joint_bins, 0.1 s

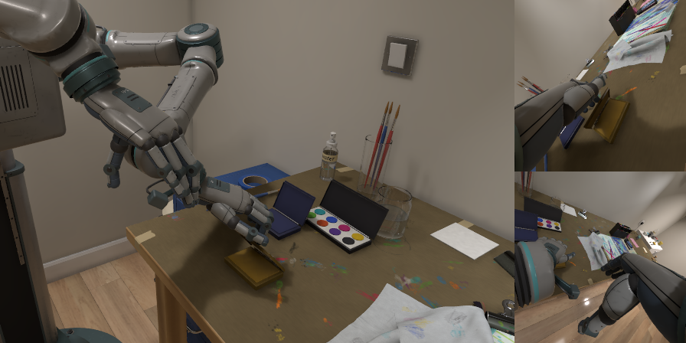R joints 138 23 50 97 97 48 -155, 580 0 224, 0 0 -100, 90 44 0, 93, tips 15 -10 122, 21 103 119, 4 105 123, -13 105 119, -28 101 98. L joints 100 34 65 101 -96 -106 148, 599 156 55, 13 12 -98, -74 -65 -18, 0, tips 65 -96 79, 23 -88 110, 5 -93 116, -14 -87 111, -33 -77 96. Torso joints 710. Camera 957 -297 469, -53 74 -42, 80 60 6

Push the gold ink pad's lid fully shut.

128 128 128 127 129 129 127 255 128 128 128 128 128 128 128 128 128 128 128 128 128 128 128 124 122 126 126 127 128 133 0 128 128 128 128 128 128 128 128 128 128 128 128 128 128 128 126
